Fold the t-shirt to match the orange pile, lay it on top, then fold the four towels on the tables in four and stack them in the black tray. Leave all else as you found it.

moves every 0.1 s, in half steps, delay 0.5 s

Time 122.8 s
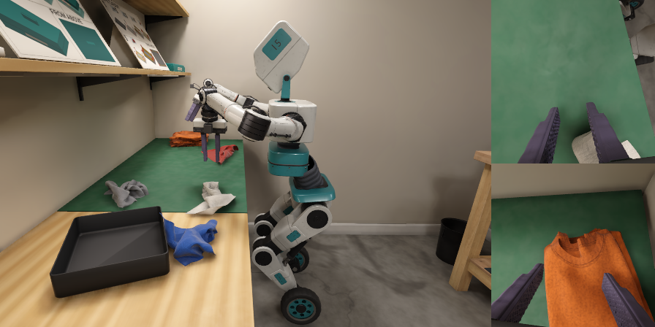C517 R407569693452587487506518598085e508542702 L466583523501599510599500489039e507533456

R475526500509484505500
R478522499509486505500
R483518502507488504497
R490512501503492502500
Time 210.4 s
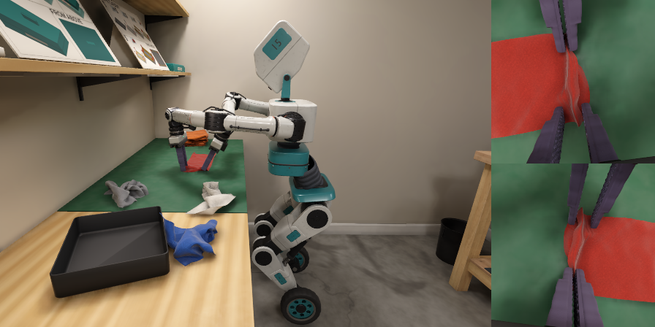C517 R451605559454588509507493600004e482530626 L428608562514599502493503400026e472539508

L502510513501500498490
L502510508501500498495
L503510511501500498495
L503510511501500498495
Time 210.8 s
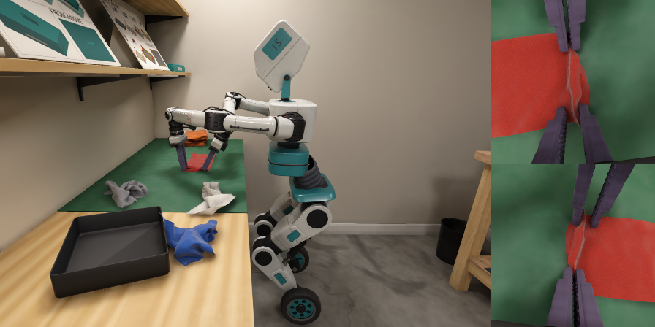C517 R451605559454588509507493600004e482530626 L428608563514599502494503400019e472539509

hold
L502510505
hold
hold
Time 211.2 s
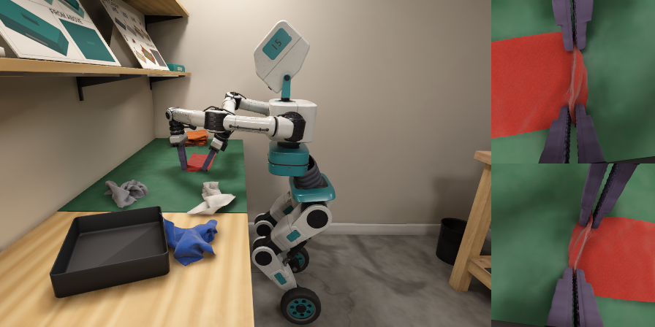C517 R451605559454588509507493600004e482530626 L428608565514599502493503400010e472539511

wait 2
R500494504 L502502508
R501484510498500499500 L503496511
R501478514 L504488514
R503476515497500498500 L503480511498500499500
R505476516 L504476509
R505474519498500499500 L503474511
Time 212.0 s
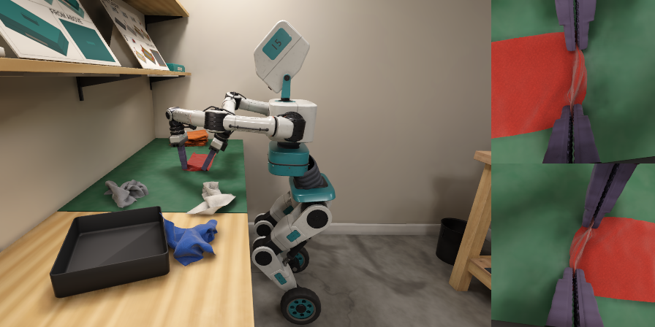C517 R451605559454588509507493600004e482530626 L428608565514599502493503400004e471539511

R505470519497500501500 L505470512498502499500
R504468521496500500500 L507470513
R506468522497500498500 L506468515499500497500
R508466523497500498500 L506466515
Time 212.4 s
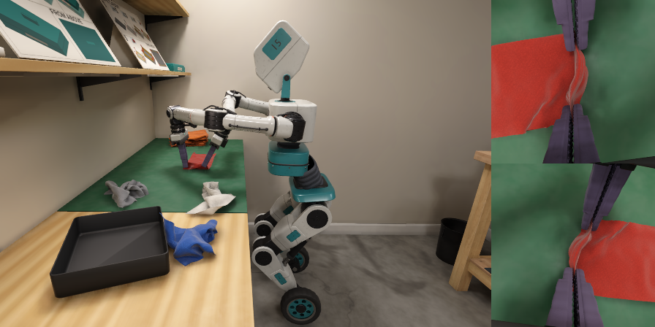C517 R452601562455589508507495600004e482528631 L429605568515599501493502400003e471538513

R509462525497500498500 L508464518498500499500
R509460528497498498500 L510462519498498499500
R511458529498496499500 L511460522499494497500
R513456530500492500500 L511458522499492497500
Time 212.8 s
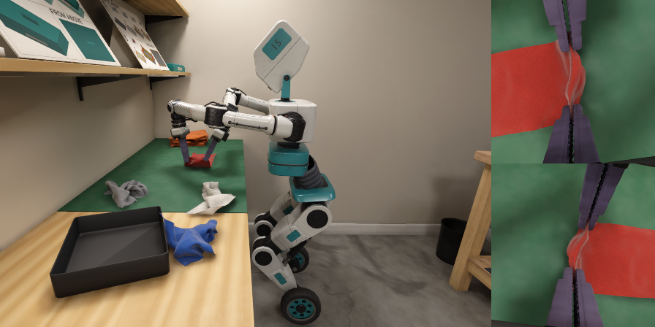C517 R453596566455589506507497600004e482524637 L430600570515599500492501400003e472535516

R514454533501490498500 L513454526499490497500
R517452535501490498500 L516450529501490498500
R519450536501488498500 L517450530501490498500
R519450536501488498500 L518450529498488499500
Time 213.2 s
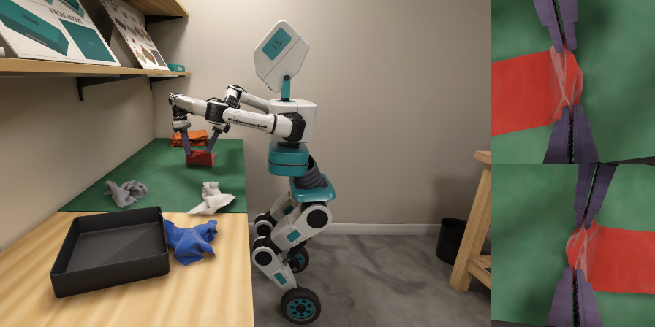C517 R455587572456590503506500600004e483521645 L432591574517599500493501400003e472532520

R516450537499490497500 L521448528498488499500
R516448537499488497500 L520446525501488498500
R515446534501486498500 L518448517501486498500
R514448533501482498500 L517448514501482498500
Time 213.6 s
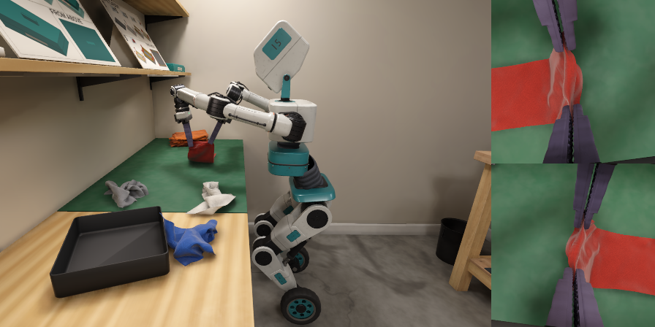C517 R457578578456590500500500600004e486516654 L434582579518598500499500400003e473527525

R511446534500476500500 L519446511502474497500
R511444538500470500500 L518444508502470497500
R511444538501468498500 L518442505499468497500
R510444535501468498500 L518444505499468497500
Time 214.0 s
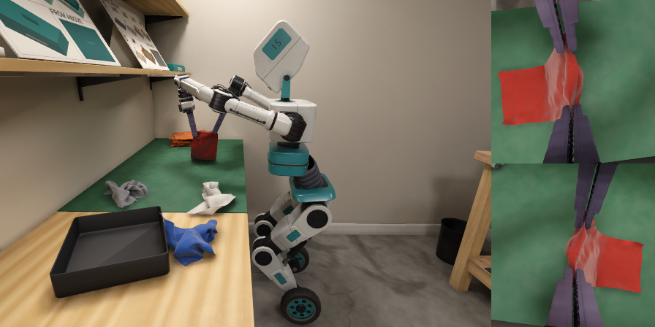C517 R462565587458591495490501599004e490513664 L439569586519598502509500400003e475521531

R509446533501468498500 L519446506502468497500
R508448527501470498500 L520448502502470497500
R505452519501470498500 L520452502501470498500
R503456515502468501500e512496511 L518456501501470498500
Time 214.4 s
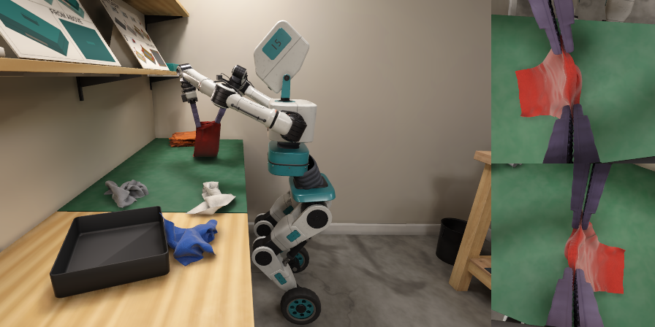C517 R464553595459591488472500596004e496512675 L443557588520598507527501404003e478516531

R502460508502466501500 L517460498502468497500
R499464502501466498500 L518464496502466497500e513476473
R497468498501466498500e501492494 L516466493501464498500
R496470500503466499500e507484495 L516470488501464498500
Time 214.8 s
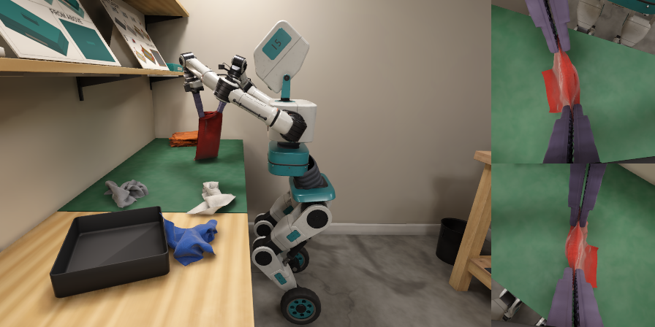C517 R467541602465591479450501587004e500513682 L447545589520597512549501413003e480510531

R494470499502466501500e502486492 L516472488503466499500
R493472496502466501500e500486488 L515472485503468499500
R493476496500468500500e501484487 L512474482501470498500
R491478495500470500500e498486483 L512476482501470498500
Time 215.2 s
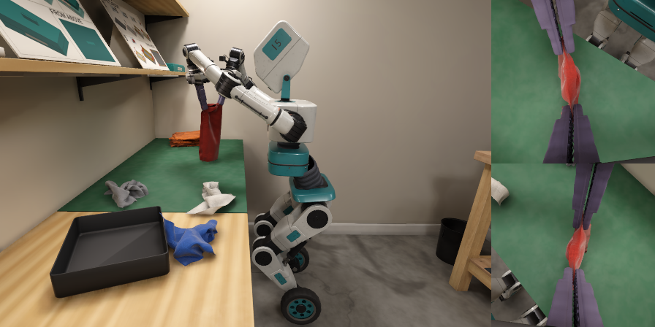C517 R467533604470591473433500574004e501512683 L450537589518597517567500425003e483505527

R490480494502470501500e497484480 L512480482501470498500
R490482494503472499500e498482478 L512482479501472498500
R491484492501474498500e497484477 L512484479501474498500
R491486491500476500500e497486477 L511486481501476498500
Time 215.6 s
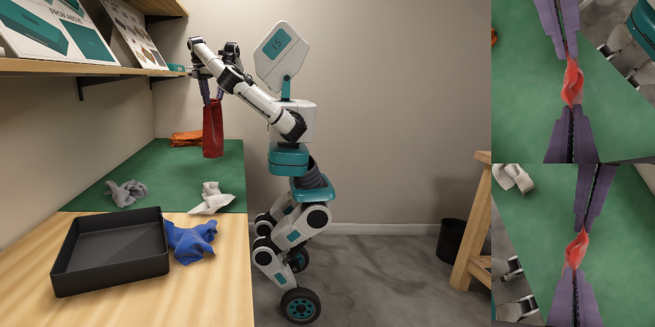C517 R466526604479592467416500554004e501509681 L454531587513597522584501446003e485501518

R489488491502478501500e499484477 L508486482500478500500
R491488492502480501500e498486476 L508488482500480500500
R491490491500482500500e495490476 L507492483500482500500
R491494491500484500500e497490480 L506494485501484498500
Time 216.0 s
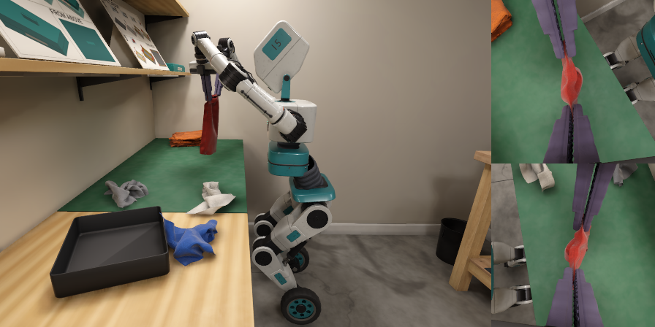C517 R464521602488593464405500531004e501506677 L457525582508596526595500468003e488498511

R494498494
L501498498500498500500
hold
hold
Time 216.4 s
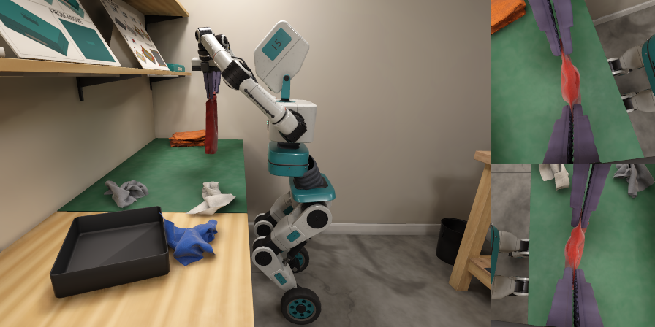C517 R462518601494593463401500516004e500503672 L459523578505596527599500483003e491496505

R501500498500498500500
hold
R500500500
hold
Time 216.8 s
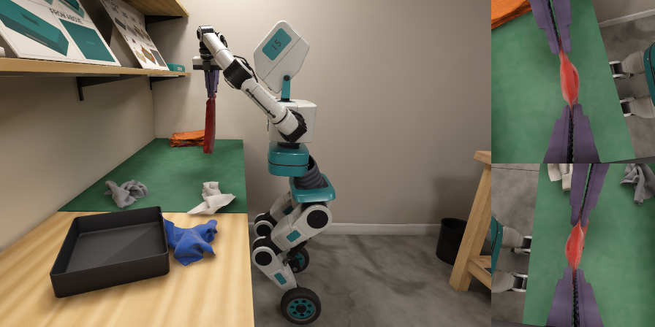C517 R461517599497593463400500507004e500501669 L460521576503596528600499493003e492496503

hold
hold
hold
hold
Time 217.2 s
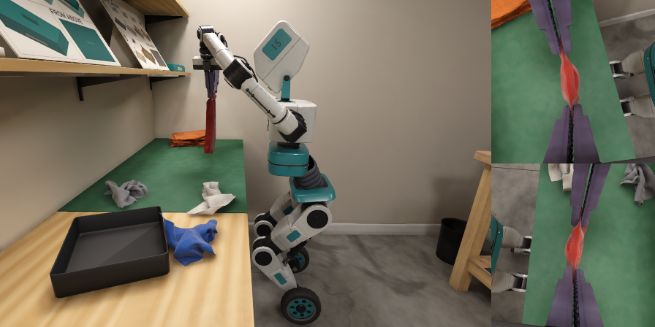C517 R461517599497593463400500507004e500501669 L460521576502596528600500492003e492496503

hold
hold
hold
hold
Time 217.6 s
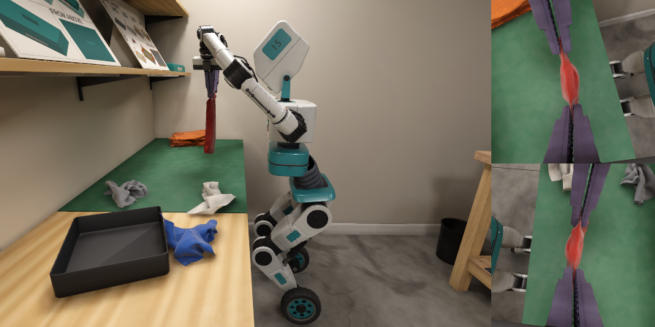C517 R461517599498593463400500507004e500501669 L460521576503596528600500492003e492496503

hold
hold
hold
B500500501
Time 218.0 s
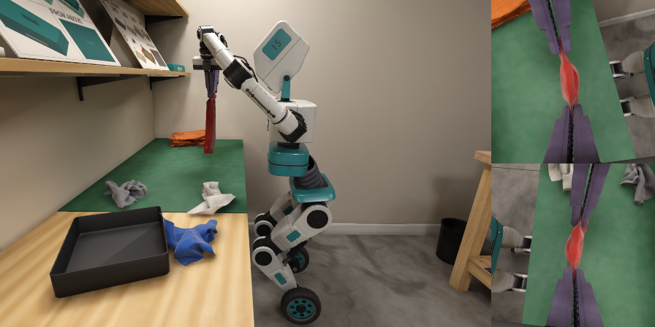C517 R461517599498593463400500507004e500501669 L460521576503596528600500492003e492496503

B500500504
B500500510
B500500517
B500500523
L501500498 B500500529
B500500535
R501500498 B500500540
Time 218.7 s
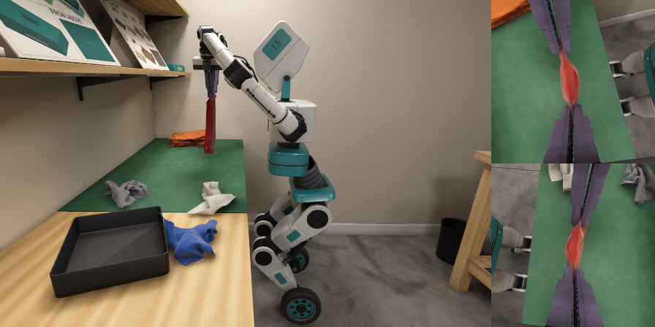C517 R461517599498593463400500507004e500501669 L460521576502596528600500493003e493496503

B500500545
B500500550
L501500498 B500500555
B500500560
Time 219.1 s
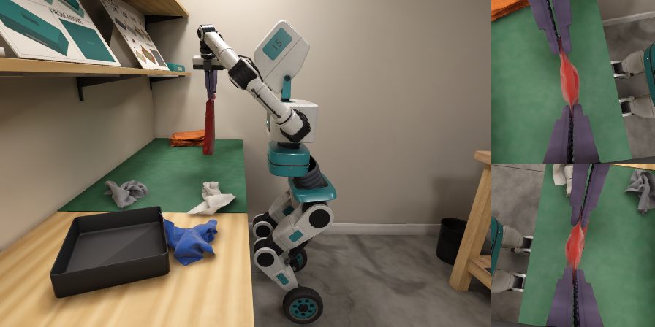C517 R459517592500593463400500500004e494501664 L460522568501596528600500499003e498496498

B500500565
B500500568
R501498498 B500500571
B500500575
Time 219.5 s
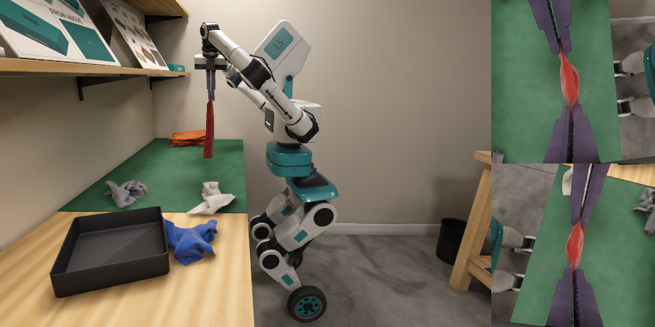C517 R459517577505593463401500486004e483501653 L463521554497596528599500513003e510496489

R501500498 B500500578
B500500580
B500500581
B500500583
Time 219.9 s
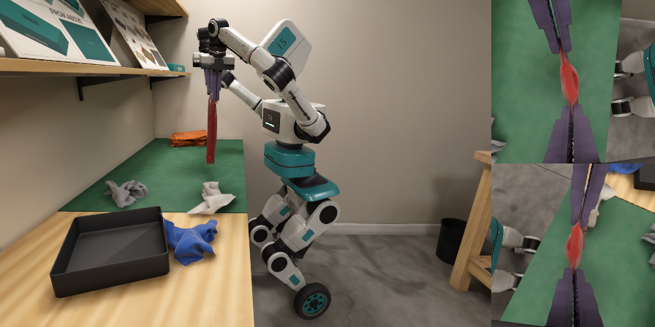C517 R462517557512593465406500467004e470501636 L470522535491596527595500532003e528496480

L501500498 B500500584
B500500584
B500500584
B500500584
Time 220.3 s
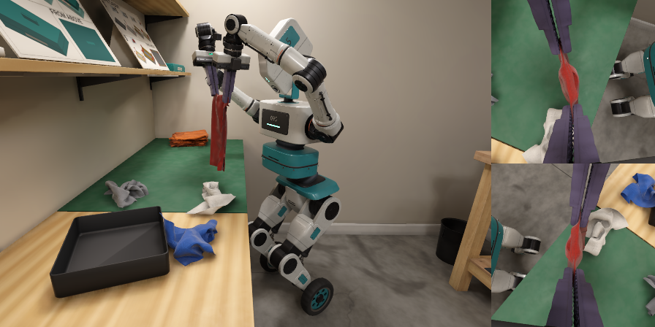C517 R470517533520593469416500446004e460501612 L483522514485596524585500553003e553496475

B500500584
B500500582
B500500580
B500500578
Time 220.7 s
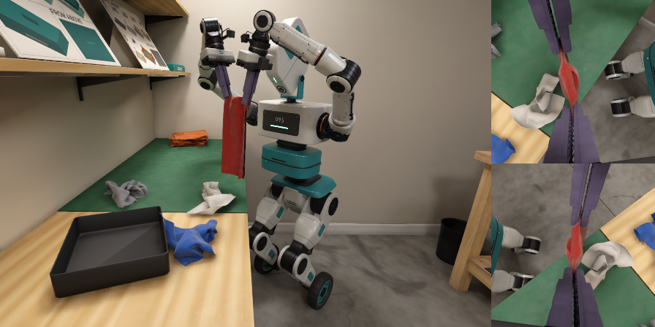C517 R485517510527593475432500426004e455501585 L503522495480596519568500573003e580496475

B500500576
B500500573
B500500570
B500500566
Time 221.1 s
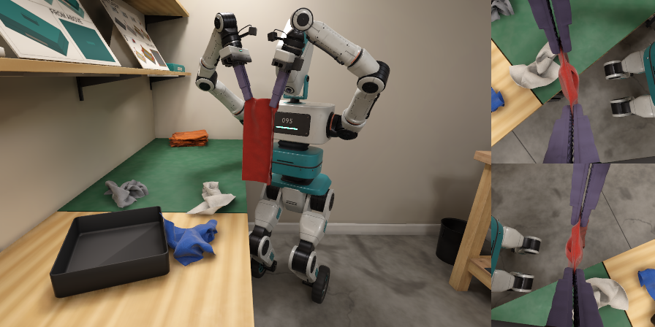C517 R505517492533593483453500412003e458501557 L526522482476596514548500588003e606496482

B500500561
L497498501 B500500557
R497500501 B500500552
B500500547
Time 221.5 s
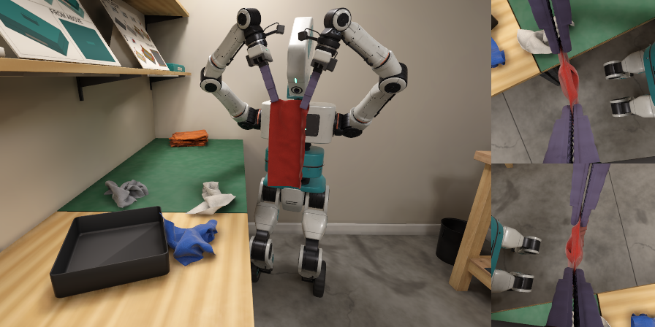C517 R527517481536593491475500403003e466501533 L550522476473596508526500597003e628496494

B500500542
B500500537
B500500531
B500500525
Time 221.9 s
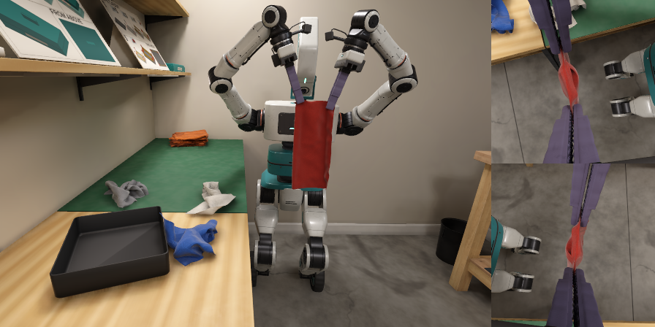C517 R547517476537593498494500400003e477501515 L570521475472596502507500600003e643496508

B500500519
B500500513
R498500499 L498500499 B500500507
B502500502
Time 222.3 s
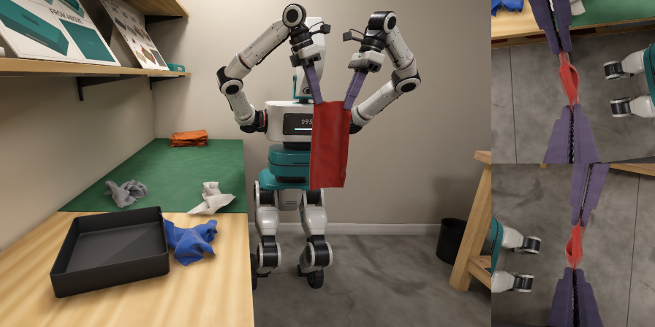C517 R559517474537593502506500400003e486501504 L582521476472596499495500600003e651496519

B509500500
B519500499
B529500500
B539500500
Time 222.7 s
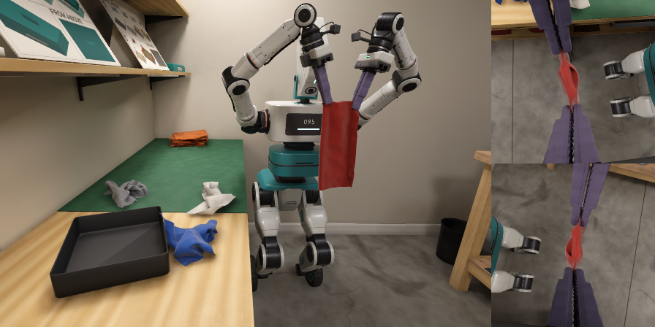C517 R567517474537593505513500401003e491501499 L590521478472596497488500599003e655496524

B547500500
B553500500
B559500500
R500500500 B563500500
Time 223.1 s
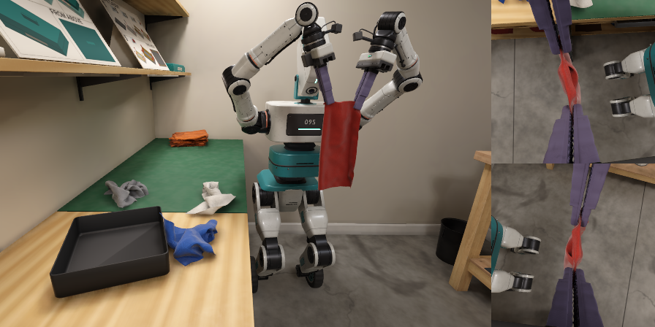C517 R567517472537593505513500401003e491501495 L590521476472596497487500599003e655496521

B566500500
L500502500 B568500500
B568500500
B566500500
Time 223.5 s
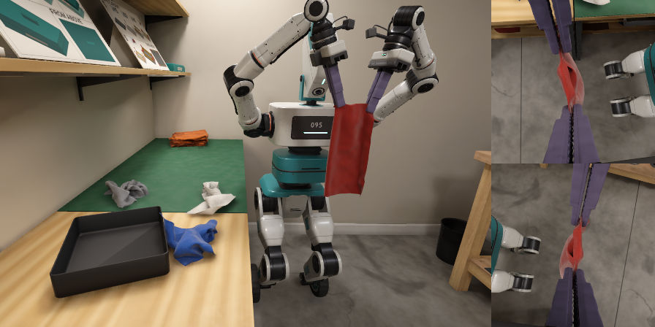C517 R570517451537593505513500401003e494501475 L593521455472596497487500599003e658496501

B563500499
B558500499
B552500500
B545500500
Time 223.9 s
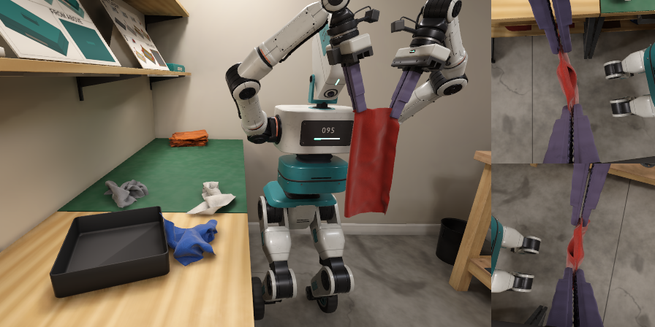C517 R574517422537593505513500401003e498501447 L597521426472596497488500599003e662496473

B538500500
B529500500
B519500500
B509500500
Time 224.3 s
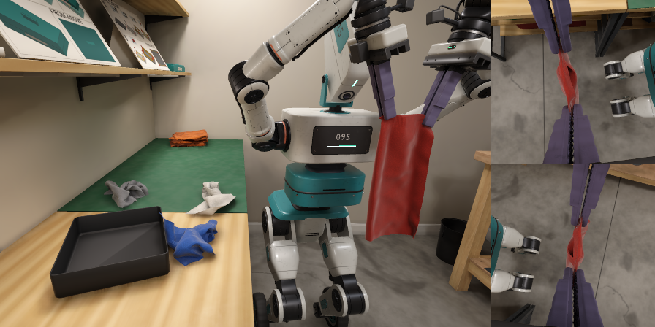C517 R577517394537593505513500401003e501501419 L601522398472596497488499599003e666496445

B502500497
B501500489
B503500478
B505500468
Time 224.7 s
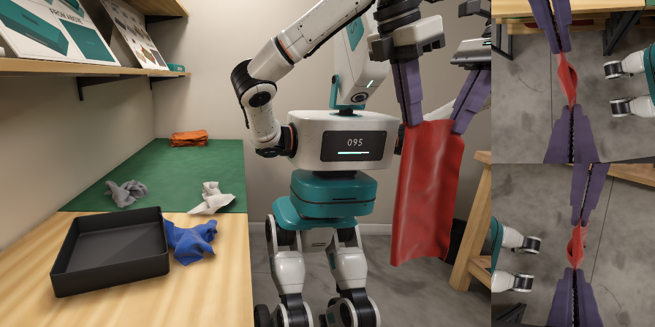C517 R580517377537593505513500401003e504501402 L603522381472596497488499599003e668496428

R497500498 L497500498 B507500458
B508499449
B509499442
B510499436
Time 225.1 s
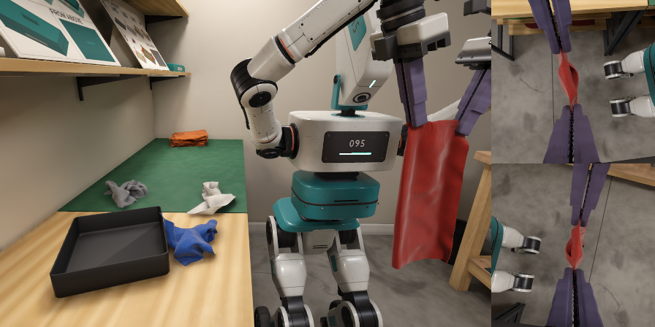C517 R579517375537593505513500401003e503501401 L603522379472596497488499599003e667496424

B511500430
R499500502500502500500 B512500425
B512499422
B512499421
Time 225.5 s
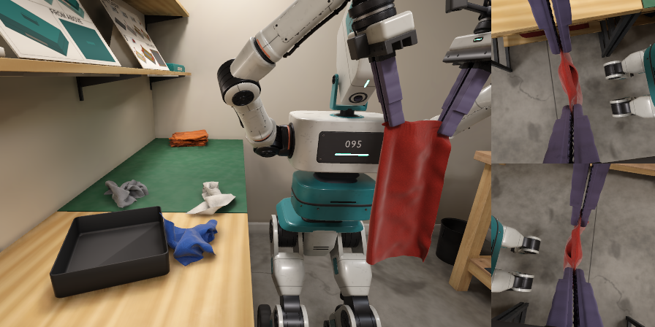C517 R568517374537593501502500400003e494501408 L591521375472596500499500600003e660496411

B512499421
L500500500499500502500 B512499422
B512499425
B511499429
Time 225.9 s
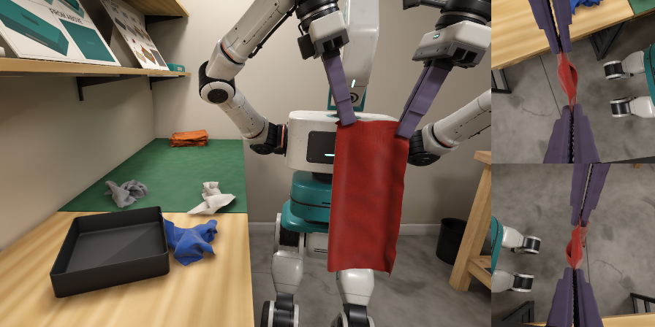C517 R546517373537593493482500402003e480501423 L570521370473596506519500598003e643496391

B510500434
B509500441
R501500498 B508500449
B507499457
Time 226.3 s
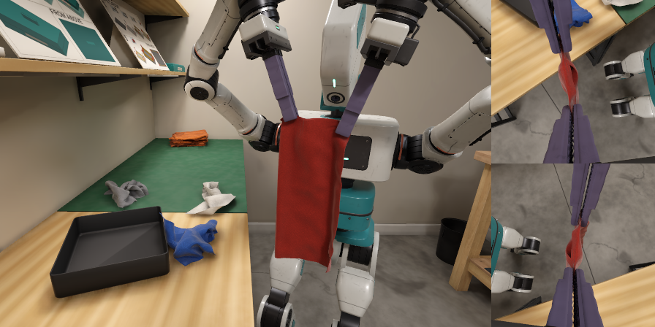C517 R518517380533593483455500411003e469501443 L540521370475596513545500589003e620496372

B505500466
B504500476
R503500499 L503500499 B502500486
R504500497 L504500497
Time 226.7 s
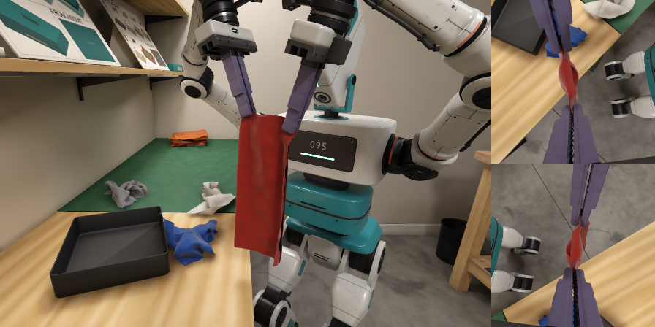C517 R499517390529593477438500421003e463501461 L518522376478596517562500578003e597496362

B500500499
B500500498
B501500496
B501500495
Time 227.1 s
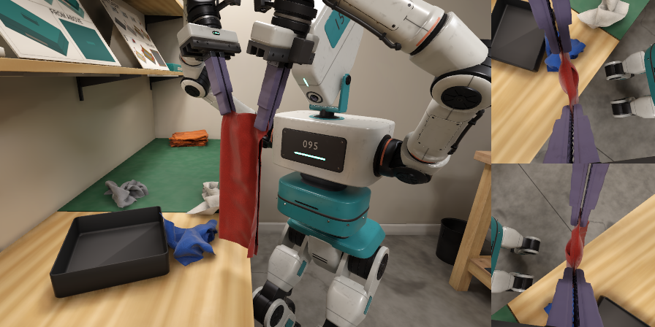C517 R490517396527593474430500428003e462501471 L507522380480596519570500572003e584496358

B501500493
B501500491
B502500490
B502500489
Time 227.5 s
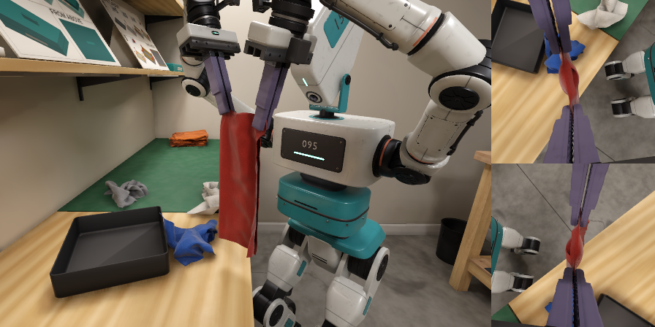C517 R489517397526593474429500429003e462501472 L506522381480596520571500570003e583496357

B502500488
B502500487
B502500486
B502500485
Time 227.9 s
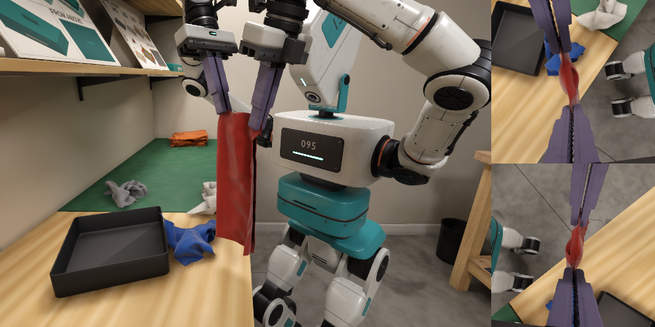C517 R488517398526593473428500431003e462501474 L504521382480596520572500569003e581496357

B503500484
B503500483
B503500483
B502500483
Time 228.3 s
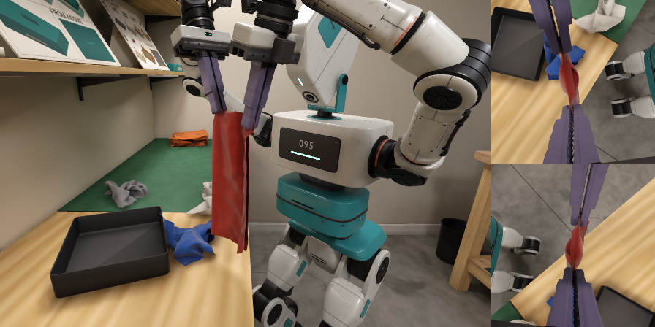C517 R485517401525593472425500434003e462501477 L501521384481596521575500566003e576496356

B502500483
B503500482
B503500482
B503500483
